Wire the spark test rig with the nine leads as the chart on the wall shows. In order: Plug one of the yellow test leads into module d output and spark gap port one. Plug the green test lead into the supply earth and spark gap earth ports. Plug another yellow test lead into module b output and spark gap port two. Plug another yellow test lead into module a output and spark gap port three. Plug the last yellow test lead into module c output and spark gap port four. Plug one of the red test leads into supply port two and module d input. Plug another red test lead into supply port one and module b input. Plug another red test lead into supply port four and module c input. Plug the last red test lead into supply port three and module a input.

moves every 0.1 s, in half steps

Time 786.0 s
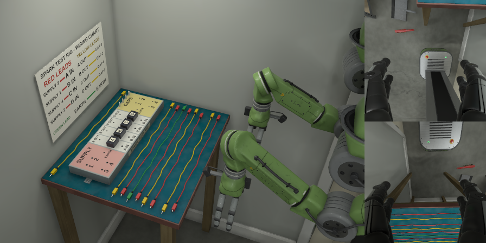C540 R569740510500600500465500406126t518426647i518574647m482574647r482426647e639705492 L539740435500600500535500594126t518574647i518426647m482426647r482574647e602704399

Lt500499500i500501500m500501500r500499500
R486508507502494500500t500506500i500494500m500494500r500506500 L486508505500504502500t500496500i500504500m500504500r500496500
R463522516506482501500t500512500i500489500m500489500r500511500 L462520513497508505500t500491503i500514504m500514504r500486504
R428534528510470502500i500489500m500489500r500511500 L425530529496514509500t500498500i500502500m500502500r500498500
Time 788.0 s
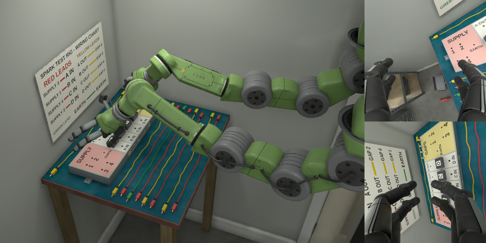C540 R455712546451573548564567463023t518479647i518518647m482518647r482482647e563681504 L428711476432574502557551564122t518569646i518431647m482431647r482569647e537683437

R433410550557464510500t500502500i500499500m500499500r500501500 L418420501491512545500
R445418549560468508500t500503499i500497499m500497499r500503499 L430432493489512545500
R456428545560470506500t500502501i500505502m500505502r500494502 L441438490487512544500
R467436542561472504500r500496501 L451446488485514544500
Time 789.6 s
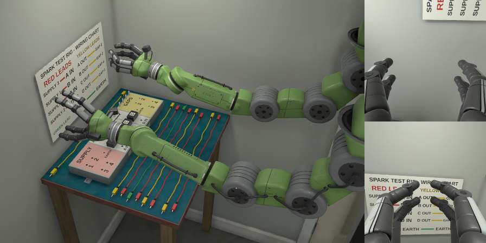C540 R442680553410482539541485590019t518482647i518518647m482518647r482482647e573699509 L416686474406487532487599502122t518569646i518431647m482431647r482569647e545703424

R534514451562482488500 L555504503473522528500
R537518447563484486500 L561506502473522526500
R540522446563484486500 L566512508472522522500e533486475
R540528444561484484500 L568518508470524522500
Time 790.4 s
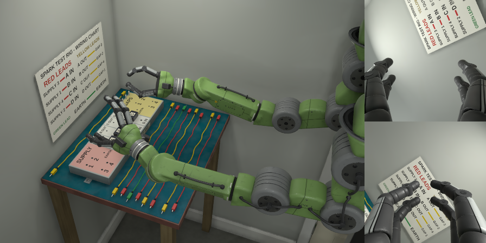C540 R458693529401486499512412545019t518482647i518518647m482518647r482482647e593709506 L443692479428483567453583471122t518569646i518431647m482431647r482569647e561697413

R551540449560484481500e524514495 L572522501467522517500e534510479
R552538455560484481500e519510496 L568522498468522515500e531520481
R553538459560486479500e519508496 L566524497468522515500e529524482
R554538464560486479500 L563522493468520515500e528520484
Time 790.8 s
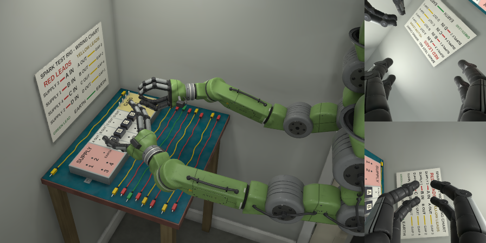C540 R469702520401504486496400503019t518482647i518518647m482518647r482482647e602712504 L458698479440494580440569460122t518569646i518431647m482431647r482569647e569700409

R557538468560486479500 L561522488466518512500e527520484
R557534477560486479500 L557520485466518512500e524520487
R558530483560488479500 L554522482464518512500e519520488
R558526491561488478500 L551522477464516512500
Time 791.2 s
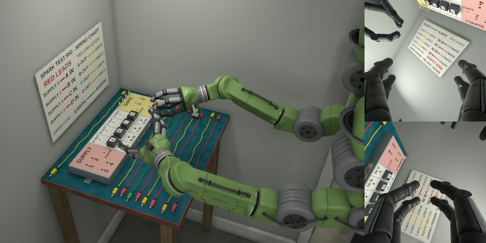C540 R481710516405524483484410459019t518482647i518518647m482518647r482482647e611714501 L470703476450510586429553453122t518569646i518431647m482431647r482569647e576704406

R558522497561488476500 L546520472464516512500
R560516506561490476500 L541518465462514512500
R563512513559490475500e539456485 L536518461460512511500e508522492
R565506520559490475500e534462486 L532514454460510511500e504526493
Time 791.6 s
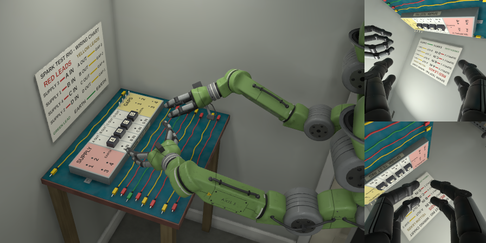C540 R494714518411546492476441423019t518482647i518518647m482518647r482482647e618710499 L478708469457530585421532448122t518569646i518431647m482431647r482569647e580705404

R568498526559492475500e525484490 L527512449460508511500e504512493
R572494536560496473500 L523514440458506511500
R577486541560498471500 L518510432456504512500
R571482540552500473500 L513508435460502511500
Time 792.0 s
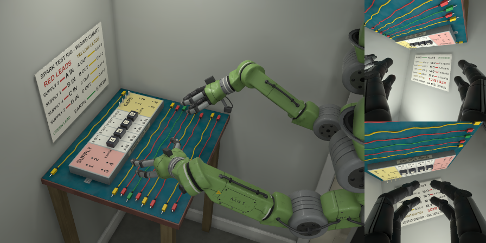C540 R507714525420559509473478406019t518482647i518518647m482518647r482482647e624708496 L483711457457549576417512445122t518569646i518431647m482431647r482569647e582706402

R558482532540500479500 L509504447469500509500
R536488521524502485500 L504502466480498506500
R516494510 L501500486
R503498503502500499500 L501500496496500499500
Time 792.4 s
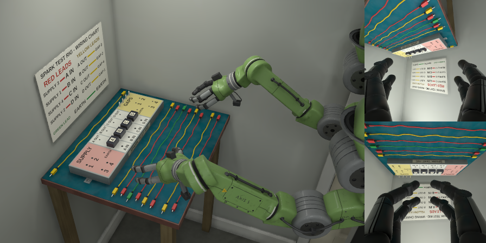C540 R516712531426564522471500404019t518482647i518518647m482518647r482482647e627706495 L484712450454558567417500444122t518569646i518431647m482431647r482569647e584705402

L500500500498500500500
R502498499 L502498500
hold
hold
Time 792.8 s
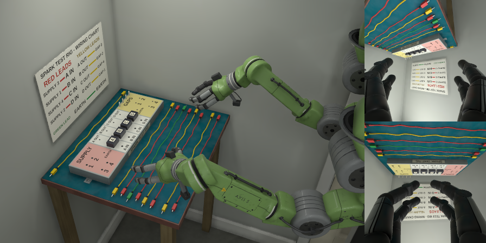C540 R515712531426564522472500404019t518482647i518518647m482518647r482482647e627707495 L484712450454558567417500444122t518569646i518431647m482431647r482569647e583705402

hold
R504498499 L504498499
hold
hold
hold
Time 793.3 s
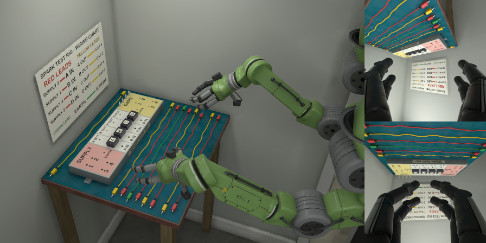C540 R516712531426564522472500404019t518482647i518518647m482518647r482482647e627707495 L484712450454558567417500444122t518569646i518431647m482431647r482569647e584705402

R502504499 L502504499
R502518499e500518500 L502518499e500518500
R502534499e500534500 L502534499e500534500
R502542500e500544500 L502542500e500544500
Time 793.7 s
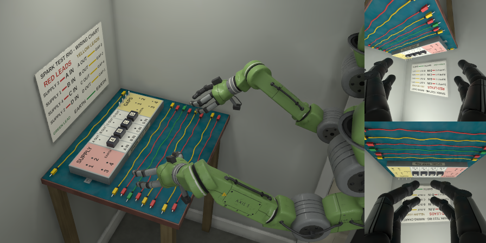C540 R516717531426564522472500404019t518482647i518518647m482518647r482482647e628710495 L484717449454558567417500444122t518569646i518431647m482431647r482569647e584709402

R500538500e498542500 L502538500e498542500
R502526500e498534501 L502526500e498534500
R502510499
hold
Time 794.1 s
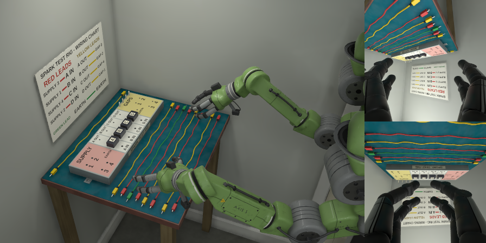C540 R516722531426564522472500404019t518482647i518518647m482518647r482482647e627717495 L484722450454558567417500444122t518569646i518431647m482431647r482569647e584715402

hold
L502502499
hold
B501500500
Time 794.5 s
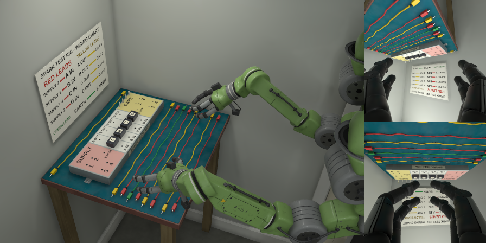C540 R516722531426564522472500404019t518482647i518518647m482518647r482482647e627717495 L484722449454558567417500444122t518569646i518431647m482431647r482569647e584715402

B506498500
B515495500
B525491500
B533488500
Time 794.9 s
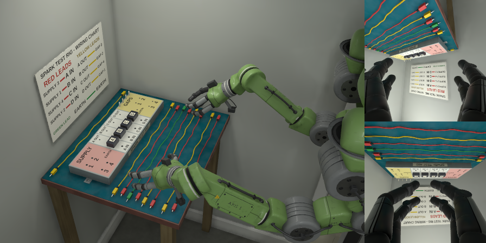C540 R512721533426564522472500404019t518482647i518518647m482518647r482482647e622717499 L481721452454558567417500444122t518569646i518431647m482431647r482569647e579715406

B541486499
B548483499
B553481500
B557480500
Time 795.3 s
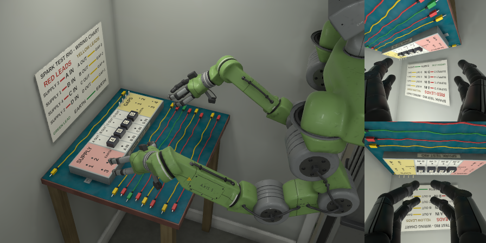C540 R493722550426564522471500404019t518482647i518518647m482518647r482482647e607717513 L461722469454558567417500444122t518569646i518431647m482431647r482569647e563715419

B559480499
B559480499
B558480500
B555481500
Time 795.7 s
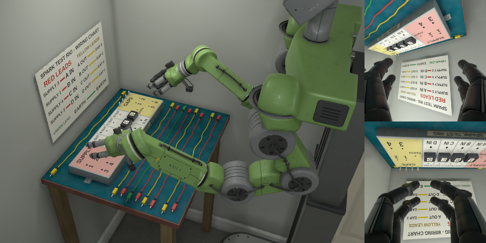C540 R472722567426564522471500404019t518482647i518518647m482518647r482482647e586717530 L440722486455559567417500444122t518569646i518431647m482431647r482569647e542715436

B551482499
B545484499
B538487500
B530490500
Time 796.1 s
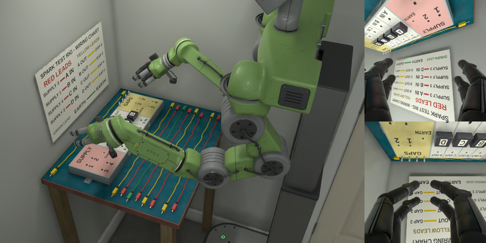C540 R458722580427564522471500404019t518482647i518518647m482518647r482482647e571717543 L426722499455559567417500444122t518569646i518431647m482431647r482569647e527715450

B522493500
B512496500
hold
hold
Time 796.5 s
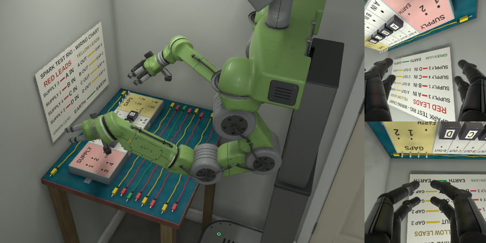C540 R454722583427564522471500404019t518482647i518518647m482518647r482482647e566717547 L422722502455559567417500444122t518569646i518431647m482431647r482569647e522715454

R504498499499498496500 L505498497497500497500 B500500500
R499504504498494489500e475494510 L500502502489500493500e482496506
R495510513499488479500e458492519 L494508509480498487500e469492511
R494512517499484471500e446486526 L493512511476498482500e459488517
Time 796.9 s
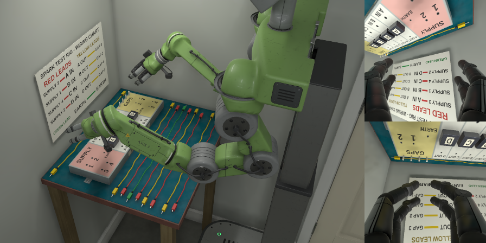C540 R454723584433572518477502403019t518482647i518518647m482518647r482482647e561716549 L422723502458567561418500443122t518569646i518431647m482431647r482569647e518714455

R496510518498478465500e432478535 L495512511468498478500e447482522
R500512518498476458500e420474541 L498510510463498475500e439472531
R499510520496476456500e416466544 L498508510461496474500e462480520
R497510520496476456500 L497510512459496474500
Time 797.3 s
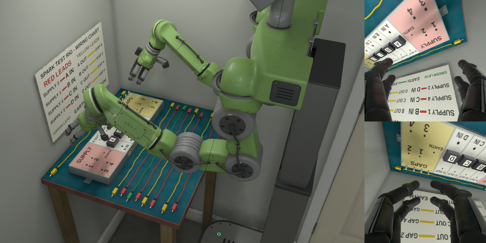C540 R454726588455589506495505400019t518482647i518518647m482518647r482482647e546711556 L421727504471587540419501441122t518569646i518431647m482431647r482569647e507709460

R495512521496474456500 L495510513459498472500
R495512521498474456500 L495510513461498472500
R494510517499478461500 L497512512464498477500
R495508513498482467500 L498508510470498480500
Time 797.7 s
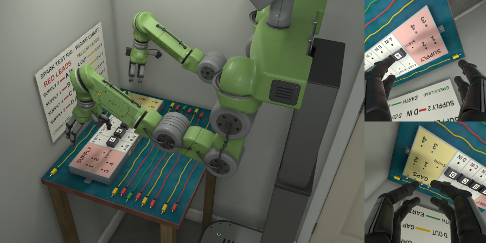C540 R453730592483599500514502401019t518482647i518518647m482518647r482482647e531698563 L420730506490598514420500440122t518569646i518431647m482431647r482569647e495697469

R498506508499486477500 L501504506479498487500
R501502504499490485500 L501500504485498492500
hold
hold
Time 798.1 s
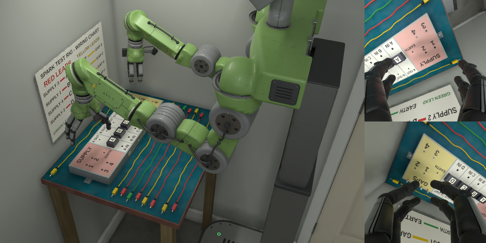C540 R453730593493600498520500402019t518482647i518518647m482518647r482482647e525692565 L420730507495600505421500439122t518569646i518431647m482431647r482569647e491691473

hold
hold
hold
hold
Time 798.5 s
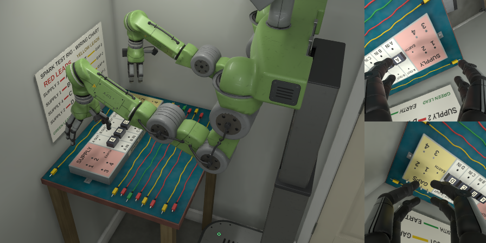C540 R453730593493600498520500402019t518482647i518518647m482518647r482482647e525692565 L420731507495600506421499439122t518569646i518431647m482431647r482569647e491692473

R500500500 L500500500
hold
hold
hold
R501500504502494499500t500495500i500505500m500505500r500495500 L497502495498506500500t500493500i500505500m500505500r500495500
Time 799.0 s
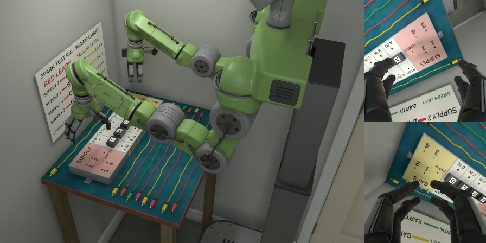C540 R452731593493600498520500402019t518482647i518518647m482518647r482482647e525692565 L420731507495600506421499439122t518569646i518431647m482431647r482569647e490692473

R499504512505488495500t500489500i500511500m500511500r500490500 L492506492496512499500t500488500i500511500m500511500r500489500
R495510521508480492500t500484500i500516500m500516500r500485500 L482510488494520499500t500488500i500511500m500511500r500489500
R493516529511470488500t500482500i500518500m500518500r500482500 L473516483490528498500t500492500i500511500m500511500r500489500
R491520537514462485500i500514500m500514500r500486500 L466522478488536499500t500495500i500510500m500510500r500490500
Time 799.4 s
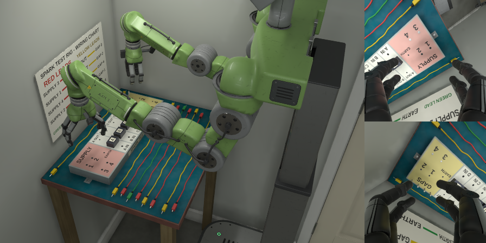C540 R451733598498600503534503406049t518467647i518532647m482532647r482469647e521693567 L416733504497600502413498451098t518557647i518443647m482443647r482557647e486692474

R490524541516456483500 L462524477486540499500t500496500i500504500m500504500r500496500
R488524542518454484500 L462524477486542499500t500495500i500504500m500504500r500496500
R488524542518452484500 L462524477485544501500t500502500i500505500m500505500r500495500
R488524542518452484500 L462524477485544501500t500492501i500521499m500521499r500479499
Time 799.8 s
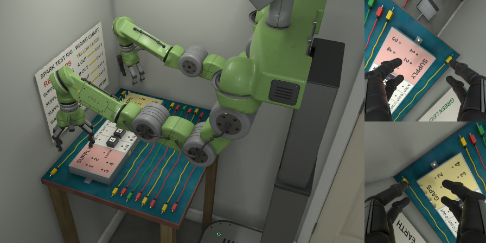C540 R448738607508598516564507423064t518460647i518540647m482540647r482460647e513695569 L407739499498600492402497481087t518552647i518449647m482449647r482551647e479694476

R488524540518454484500 L462524477485542501500t500499500i500501500m500501500r500499500
R485524536518454484500 L462526479485542501500t500492500i500507500m500507500r500493500
R485526529518454484500 L464528479485542501500t500501499i500490500m500490500r500510500
R486532525518458486500 L467532482487538501500
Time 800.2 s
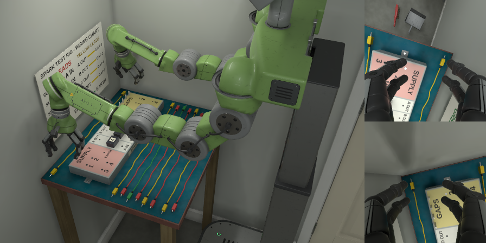C540 R444744616513594531586505450064t518460647i518540647m482540647r482460647e508700569 L399745494496598482401498512074t518547647i518457647m482457647r482543647e473696478

R486540523515464489500 L471538485489532502500
R487548520510474492500 L475546492492526500500
R490552516510480494500 L481552495494520501500m500499500r500501500
R493552519507484496500 L484552498496514501500
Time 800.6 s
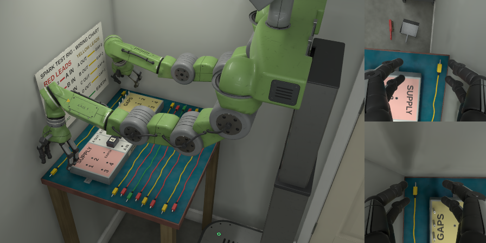C540 R441753621512590541595501469064t518460647i518540647m482540647r482460647e506704569 L393755492493597477405501532083t518550646i518451647m482451647r482550647e469699479

R499548520505488497500 L488546497497510503500
R502534517504492501500 L494532499499506504500
R504522509502496500500 L500522500500504502500
R503508503502498500500 L500508500
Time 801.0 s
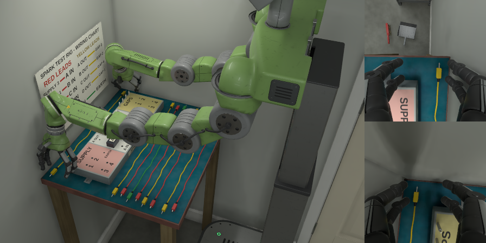C540 R440762624511589544597500476064t518460647i518540647m482540647r482460647e506705570 L390762491491597476407501537082t518549646i518450647m482450647r482550647e469700479

R502502500
hold
hold
R503512497t500498500i500502500m500502500r500498500 L501510502t500501500
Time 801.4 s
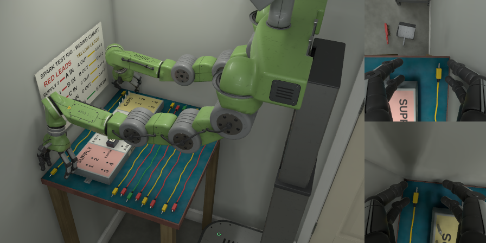C540 R440762624511589544597500476064t518460647i518540647m482540647r482460647e506705570 L390763491490597476407500537082t518549647i518450647m482450647r482550647e469701479

R503524497 L503522503
R503526497 L503526503500498498500t500502500
R500520498 L502522500
R500516498 L502516500
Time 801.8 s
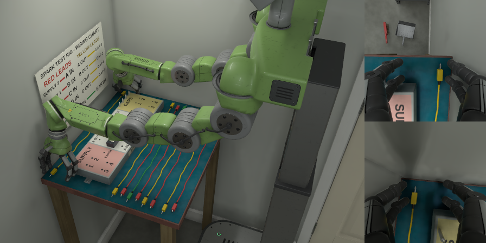C540 R440767624511589544597500476067t518458647i518542647m482542647r482458647e506706569 L390767492490597476407500536082t518548647i518450647m482450647r482550647e469701479

R502512499 L502514500
R502506499 Lt500502500
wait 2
Lt500502499
hold
R502502500 Lt500503499
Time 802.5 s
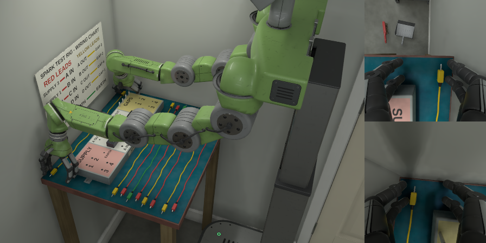C540 R441769624511589544597500476067t518458647i518542647m482542647r482458647e506706569 L390769492490597476407499536082t518549647i518450647m482450647r482550647e469702479

hold
Rm500501500
hold
L502498500
Rt500503500i500497500m500498500r500503500 Lt500499500i500503500m500502500r500498500
Rt500508500i500492500m500492500r500508500 Lt500492500i500508500m500508500r500492500
Rt500512500i500488500m500488500r500512500 Lt500489500i500512500m500512500r500488500
Rt500512500i500488500m500488500r500512500 Lt500491500i500512500m500512500r500488500
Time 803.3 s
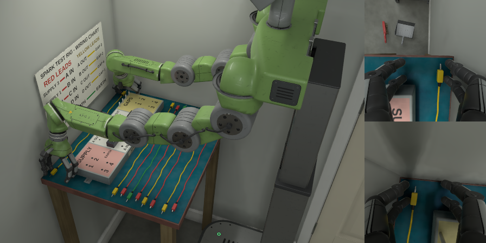C540 R440769624511589544597500476054t518465647i518536647m482538647r482463647e506706570 L390770492490597476407499536070t518542647i518457647m482456647r482544647e468701479

Rt500512500i500487500m500488500r500512500 Lt500494500i500512500m500512500r500488500
Rt500512500i500487500m500488500r500513500 Lt500491500i500512500m500512500r500488500
Rt500511500i500488500m500487500r500513500 Lt500488500i500512500m500512500r500488500
Rt500506500i500494500m500487500r500512500 Lt500488500i500512500m500512500r500488500
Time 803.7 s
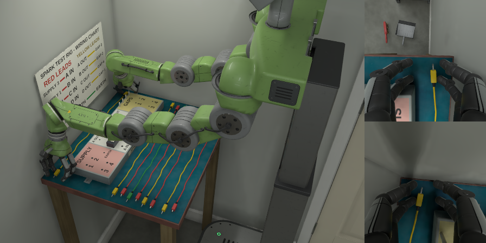C540 R440768624511589544597500476025t518480647i518521647m482526647r482475647e506706570 L390770492491597476407500536045t518531647i518471647m482470647r482530647e468700479

Rt500504500i500496500m500494500r500507500 Lt500487500i500512500m500513500r500487500
Ri500498499m500494499r500506499 Lt500497499i500504499m500505499r500495499
Rt500505499i500493498m500495498r500507498 Lt500487496i500518494m500518494r500482494
Rt500500499i500499500m500496500r500504499 Lt500477490i500531485m500531485r500469485
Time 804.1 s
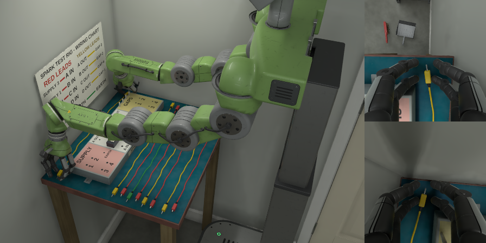C540 R440769624511589544597500476016t518484647i518516646m482518646r482481647e506706570 L390770492491597476407501536023t518521646i518482646m482482646r482519646e468700479

Rt500499500m500498500r500504499 Lt500471486i500539478m500538478r500461478
Lt500481491i500526485m500530483r500470483
Ri500501500m500499500r500502500 Lt500491495i500513493m500523488r500477488
Lt500510505i500484507m500492504r500506504
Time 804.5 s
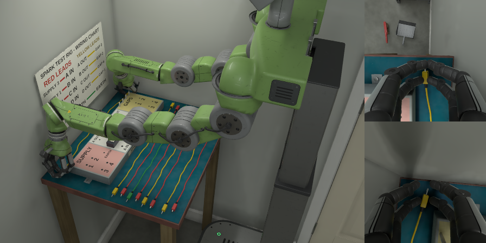C540 R440769624511589544597500476017t518483647i518516647m482515646r482484646e506706570 L390769492491597476407500536000t518508642i518498639m482492642r482510643e468700479

R502500499m500500501 Li500484507m500489505r500508504
L503504497m500488505r500510505
Rm500501501 Lm500490504r500506502
L500498500m500498501r500501500
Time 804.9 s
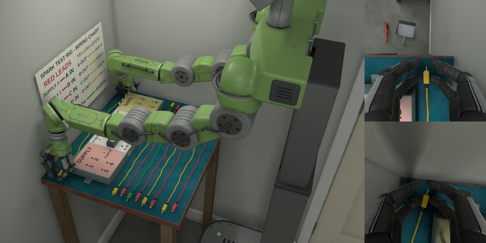C540 R440769624511589544597500476017t518483647i518516647m482515647r482485646e506706570 L390769492491597476407501536019t518518647i518483646m482481648r482517647e467700479

R500500500r500499500 Lm500502500
Lt500499500m500503499r500499499
Rm500501500 L502498499i500500501m500504499
L500498500i500501500m500503499
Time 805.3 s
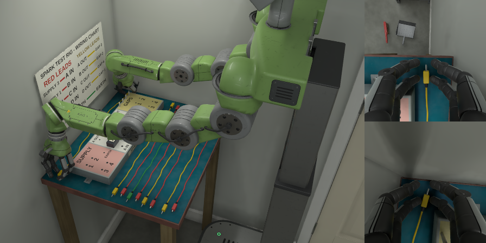C540 R440769624511589544597500476017t518483647i518516647m482517647r482484646e506705570 L390769492491597476407501536019t518517647i518482647m482483647r482517647e467699480

R502500500
R500500500
L502498499
Rm500499500 L500498498
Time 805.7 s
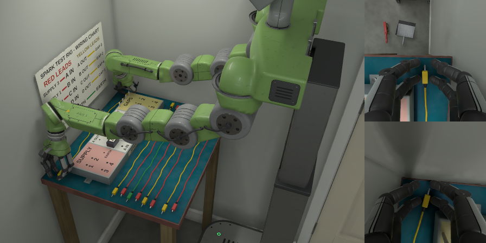C540 R440769624511589544597500476017t518483647i518516647m482518647r482484646e505705570 L389770492491597476407501536018t518517647i518483647m482484647r482517646e466698480

Rm500498500
R500500500 L502498500
L500496500m500499500
R500500500m500497500
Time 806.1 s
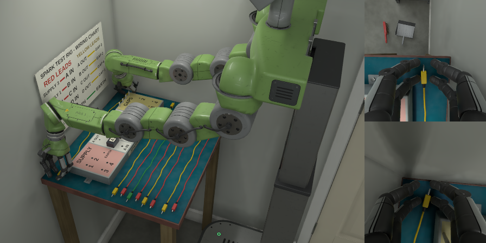C540 R439769625511589544597500476017t518483647i518516647m482518647r482484646e505704570 L388769493491597476407501536018t518517647i518483646m482484647r482517646e465696480

R500500500 L502500499
R500500500 L502498500
Rm500496499 L500496500
Lm500501500
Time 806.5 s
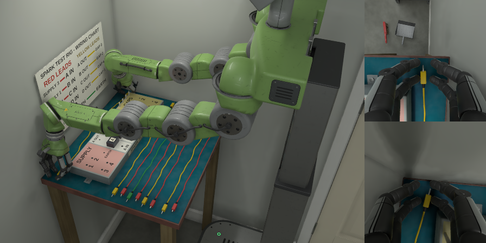C540 R439768625511589544597500476017t518483647i518516647m482518647r482484646e504703570 L388770493491597476407501536018t518517647i518483646m482483647r482517646e465695480

hold
Rm500496499
R502498499
hold
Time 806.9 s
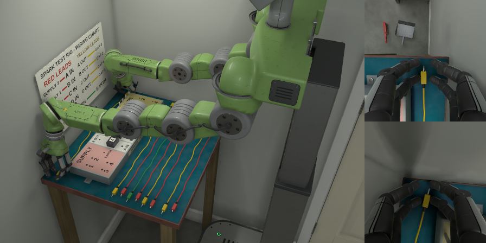C540 R439769625511589544597500476017t518483647i518516647m482516646r482484646e504703570 L387769493491597476407501536018t518517647i518483646m482484647r482517646e464694480

hold
L507498498
Rm500499500r500499501
R502498499500500500500m500499500
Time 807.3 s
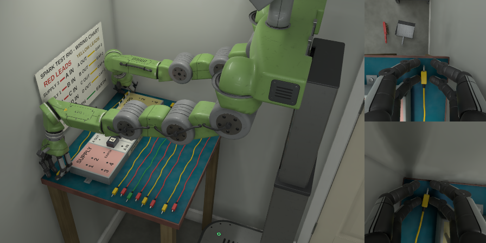C540 R439769625511589544597500476017t518483647i518516647m482514646r482484646e504703570 L387770493491597476407501536018t518517647i518483646m482484647r482517646e465695480

Rm500501500 Lm500505500r500487496
Lm500515494r500485494
Rr500498500 Lm500515494r500485494
Rm500501500 Lm500515494r500485493
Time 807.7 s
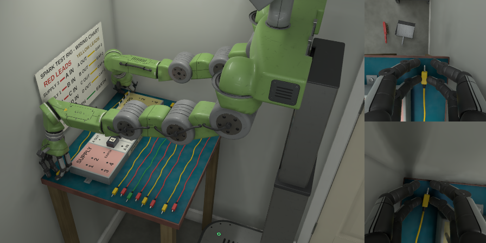C540 R438769625511589544597500476017t518483647i518516647m482515646r482485646e504703570 L387770493491597476407501536018t518517647i518483646m482487646r482510644e465695480

Lm500515493
Rr500498501
Rm500501500r500498501 Lr500486493
hold
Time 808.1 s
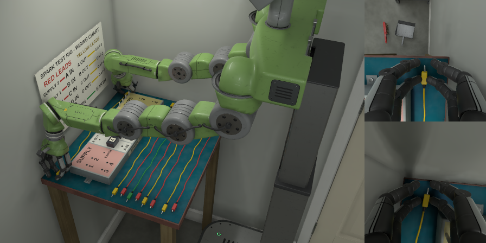C540 R438769625511589544597500476017t518483647i518516647m482516646r482484646e504703570 L387770493491597476407501536018t518517647i518483646m482487646r482510644e465695480

hold
Rm500501501
Rr500498501
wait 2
Rm500501500
hold
L509496498
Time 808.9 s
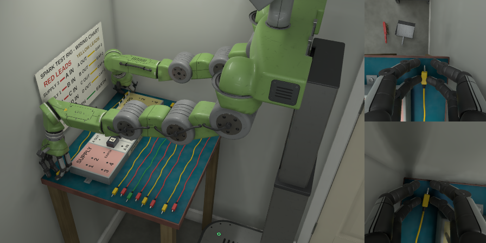C540 R438769625511589544597500476017t518483647i518516647m482516647r482483647e504703570 L387770493491597476407501536018t518517647i518483646m482487646r482510644e465695480

Rr500498500 L509496496
L509496496
hold
hold
